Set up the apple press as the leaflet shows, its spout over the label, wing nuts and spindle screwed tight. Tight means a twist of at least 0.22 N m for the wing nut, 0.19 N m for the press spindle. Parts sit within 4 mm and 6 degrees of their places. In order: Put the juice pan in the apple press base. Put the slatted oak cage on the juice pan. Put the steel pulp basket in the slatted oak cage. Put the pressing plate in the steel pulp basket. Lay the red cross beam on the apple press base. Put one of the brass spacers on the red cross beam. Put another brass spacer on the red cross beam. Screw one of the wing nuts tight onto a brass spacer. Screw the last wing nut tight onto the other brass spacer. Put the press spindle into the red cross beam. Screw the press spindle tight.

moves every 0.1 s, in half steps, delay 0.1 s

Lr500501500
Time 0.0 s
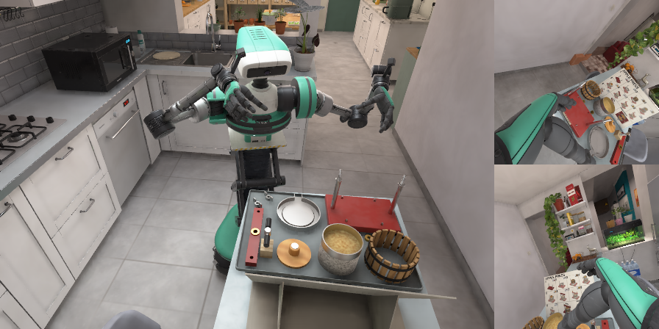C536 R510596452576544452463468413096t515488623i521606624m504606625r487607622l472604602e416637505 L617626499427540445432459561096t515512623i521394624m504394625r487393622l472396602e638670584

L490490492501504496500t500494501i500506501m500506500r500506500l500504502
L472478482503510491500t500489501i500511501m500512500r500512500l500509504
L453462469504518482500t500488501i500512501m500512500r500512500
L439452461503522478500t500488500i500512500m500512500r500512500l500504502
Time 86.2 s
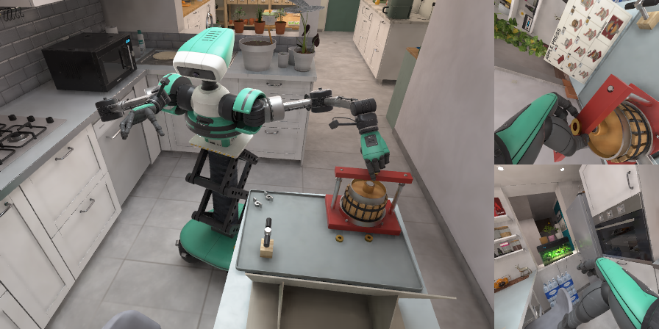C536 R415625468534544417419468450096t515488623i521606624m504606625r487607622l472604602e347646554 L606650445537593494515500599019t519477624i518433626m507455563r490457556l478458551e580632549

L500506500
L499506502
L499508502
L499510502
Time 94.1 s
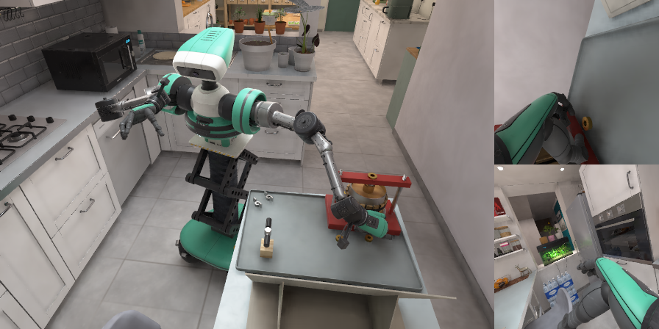C536 R414625468534544417419468450096t515488623i521606624m504606625r487607622l472604602e347645554 L607698421521583552408499539023t516480606i517427607m506456575r490459566l478461560e557630485

hold
hold
L500502500
L500506500
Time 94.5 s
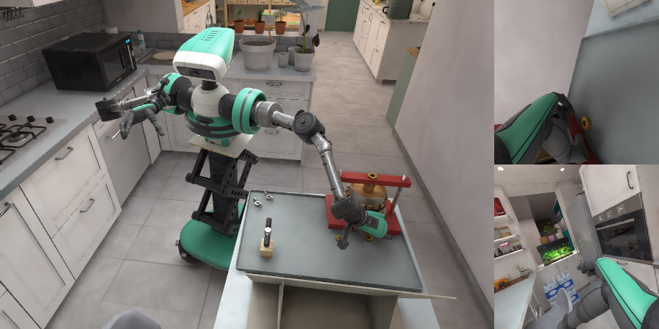C536 R414625468534544417419468450096t515488623i521606624m504606625r487607622l472604602e347645554 L607698420521583552408499539023t516480606i517427607m506456575r490459566l478461560e557631485

L500510500
L500510500
L500510500
L498508499
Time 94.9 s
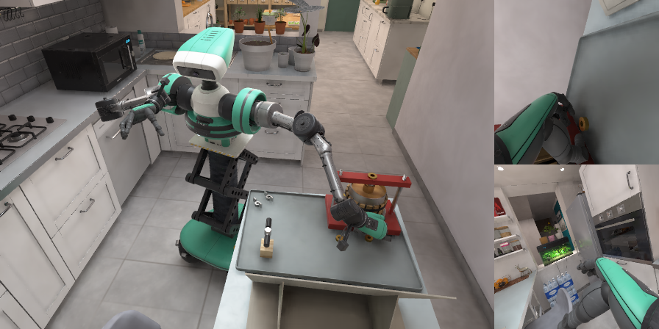C536 R414625469534544417419468450096t515488623i521606624m504606625r487607622l472604602e347645554 L607700420521583552408499539023t516480606i517427607m506456575r490459566l478461560e556631485

L498510499
L500510500
L500508500
L500508500
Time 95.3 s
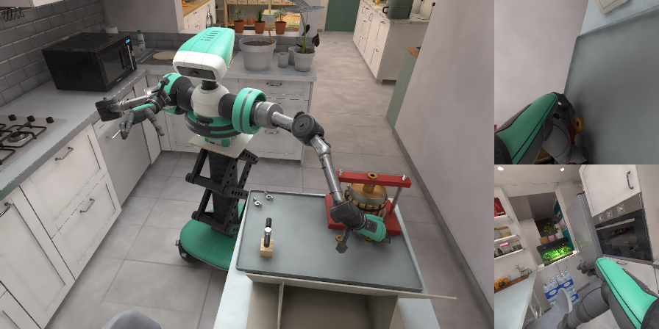C536 R414625469534544417419468450096t515488623i521606624m504606625r487607622l472604602e347645554 L607702420521583552408499539023t516480606i517427607m506456575r490459566l478461560e555632484

L500510500
L499510502
L499506502
L500498500i500500501
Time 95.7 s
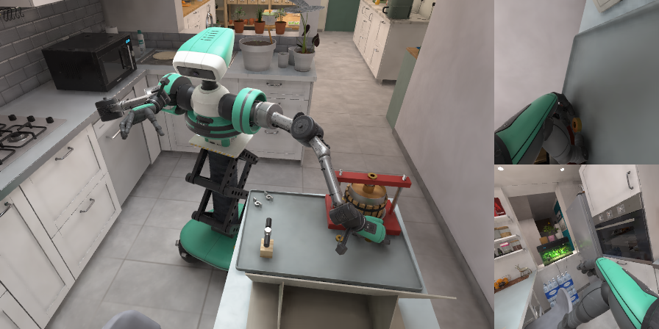C536 R414625469534544417419468450096t515488623i521606624m504606625r487607622l472604602e347645554 L607703420521583552408500539023t516479606i517426607m506456575r490459566l478461560e555633484

Lt501501501
L502500501
hold
hold
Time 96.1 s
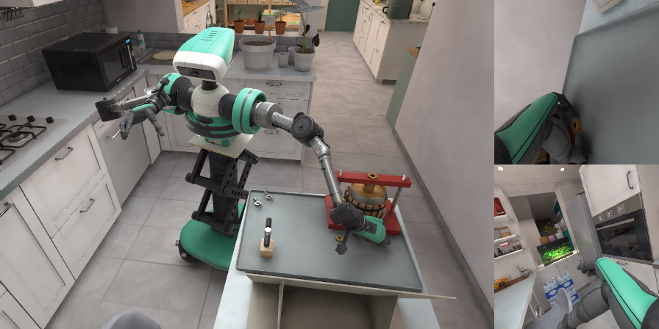C536 R414625469534544417419468450096t515488623i521606624m504606625r487607622l472604602e347645554 L607703420521583552408499539024t517480606i517427608m506456575r490459566l478461560e555633484

hold
Lt500495500i500505500
hold
Li501505500
Lt501498500i501505500
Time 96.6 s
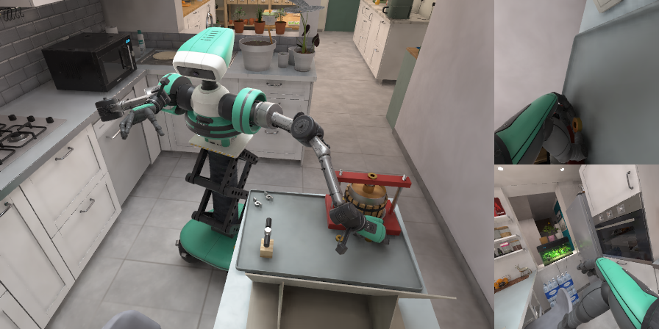C536 R414625469534544417419468450096t515488623i521606624m504606625r487607622l472604602e347645554 L607703420521583552408499539017t517476606i517431608m506456575r490459566l478461560e555633484

Lt501498500i501505500
Li500505500
Lt500497500i500505500
Lt500501500i499500500
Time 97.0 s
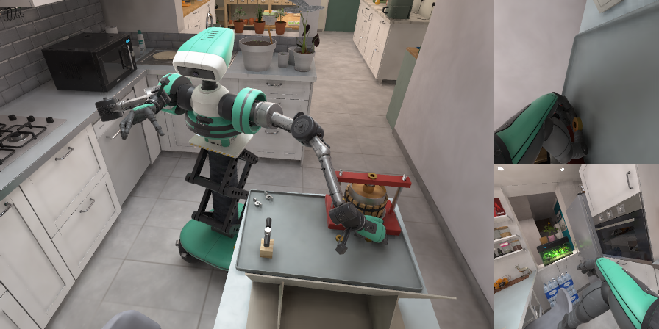C536 R414625469534544417419468450096t515488623i521606624m504606625r487607622l472604602e347645554 L607703420521583552408499539013t517474607i518436608m506456575r490459566l478461560e555633484

Lt500498499i500502499m500500499r500500499l501500499
Lt501495498i501505498m500500497r500500497l501500497
Lt501493497i501507497
Lt500497499i501504499m500500497r500500497l501500497
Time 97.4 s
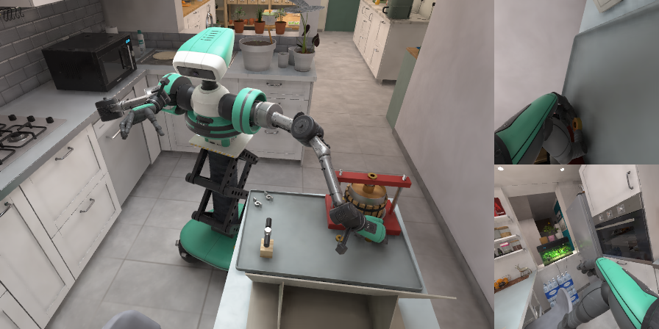C536 R414625469534544417419468450096t515488623i521606624m504606625r487607622l472604602e347645554 L607703420521583552408499539011t518472606i518436607m506456572r490460564l479461558e555633484

Lt500496499i501505498m500500497r500500497l501500497
Lt500498499m500500497
Lt500497498m500500497r499500497l500500498
Lt500496498i501506497m500500497l500500498
Lt500495498i501507497m500500497r500499497l500500498
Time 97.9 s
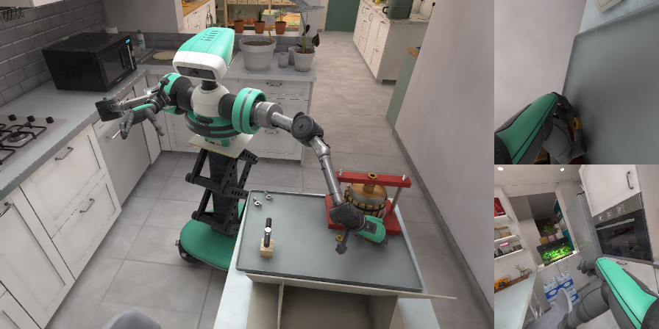C536 R414625469534544417419468450096t515488623i521606624m504606625r487607622l472604602e347645554 L607703420521583552408499539011t517472606i518436608m506456568r490460560l479461554e555633484

L500488500m500500497l500499498
L502464501500502500500m500500497r500499498
L499434502500510500500t500497498i501506497m500499498e533480534
L497412501500520500500t500500499i501504498m500499498r499499499l500499499e553494556
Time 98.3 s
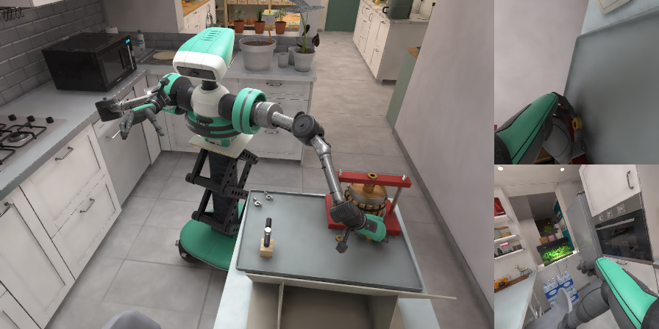C536 R414626468534544417419468450096t515488623i521606624m504606625r487607622l472604602e347645554 L607696420523583551409499541011t517471606i518436608m506456564r490459557l479460552e558630487

L497398501499528502500m500499500e561524563
L499394502500530500500t500499499r500499499l500499500e552548558
L501394504501532498500t500497499i501505498r500499499l500499500
L503392505501532498500t500496498
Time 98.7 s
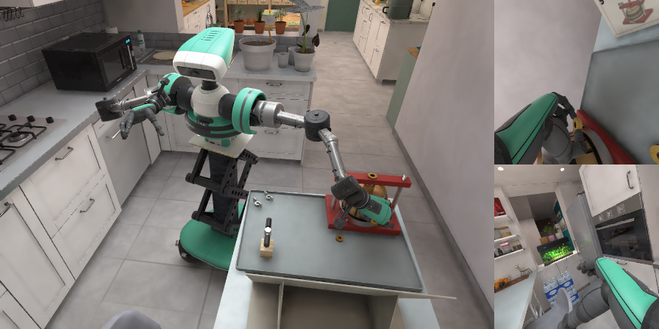C536 R414625469534544417419468450096t515488623i521606624m504606625r487607622l472604602e347645554 L607677420531583546418499557012t518472606i518436607m506455563r490458556l478459551e569639499

L509392511501532498500i501506497m500500499
L516394520501530498500t500495498i501507497
L530400531501530498500
L544410540501530498500
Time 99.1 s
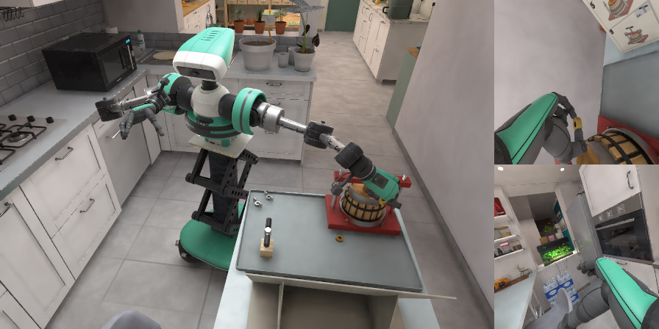C536 R414625468534544417419468450096t515488623i521606624m504606625r487607622l472604602e347645554 L610655423541584537433500574011t518472607i518436608m506455563r490457556l478458551e570648501

L557430551501532498500
L569454559501532496500
L572476562501528496500
L567492558501524496500
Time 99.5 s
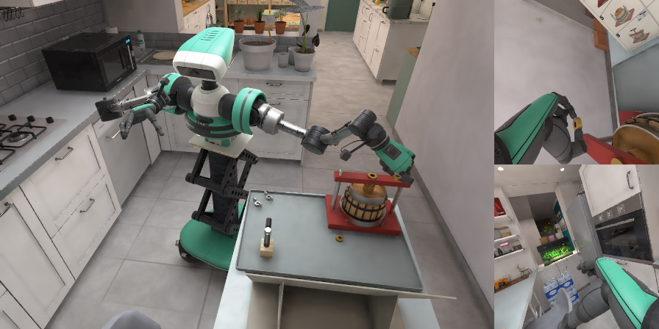C536 R414625469534544417419468450096t515488623i521606624m504606625r487607622l472604602e347645554 L623643433549583526452500588011t518472607i518436608m506455563r490457556l478458551e570656503

L552508545503518499500
L533520528503510499500
L516520514501504498500
L507512504t499498498i500505498
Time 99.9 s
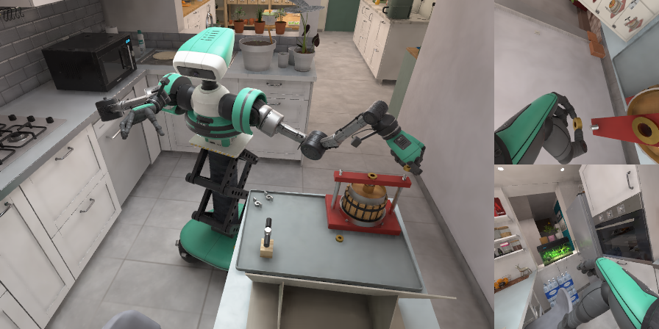C536 R414625469534544417419468450096t515488623i521606624m504606625r487607622l472604602e347645554 L633645442552583521462500593011t518472607i518436608m506455563r490457556l478458551e569662504

Lt499500499i500503499
Lm500500501r500500501
Lm500501502l501501501
L499500502t500497499i501505498
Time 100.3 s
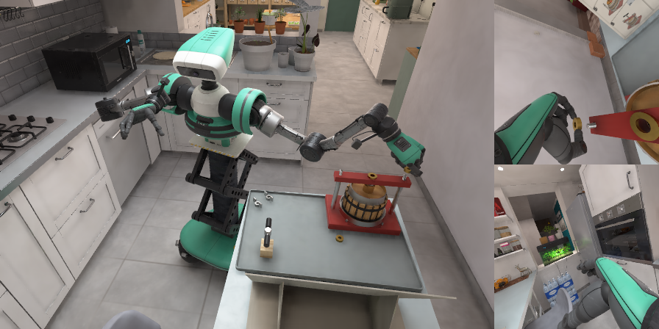C536 R414625469534544417419468450096t515488623i521606624m504606625r487607622l472604602e347645554 L633646442552583521463501593012t517472606i518436608m506455563r490457557l478458551e569663504

L499504502
L499508504503500499500
L501508504
L501508504e503506509
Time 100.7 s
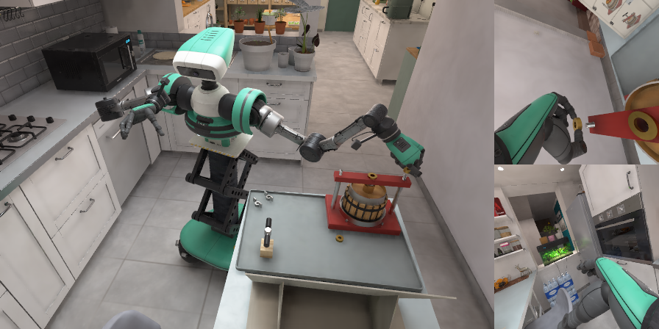C536 R414625469534544417419468450096t515488623i521606624m504606625r487607622l472604602e347645554 L633647443553582522463500593011t517472607i518436608m506456564r490457557l479459552e569664505

L503508505
L501510504
L499510502
L500510500
